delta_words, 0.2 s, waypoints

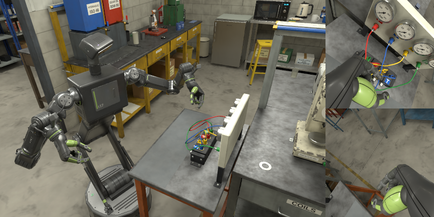R -331 662 702, 83 51 23, -2 44 -90, 10, tips 15 29 125, 15 65 125, 7 43 74, -10 40 66, -21 39 59. L 161 679 1096, -24 49 -84, -80 -59 -11, 18, tips 15 -24 124, 15 -71 126, 6 -44 74, -10 -41 65, -21 -39 59. Base. Camera 947, -2 54 84, 100 3 0

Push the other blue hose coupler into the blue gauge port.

R right 0 close 1t500500500i500500500m500500500r500500500l500500500 L left 35 up 10 away 10 cw 9 tipright 6 close 1t500500501i500500500m500500501r500500500l500500500 B500500500
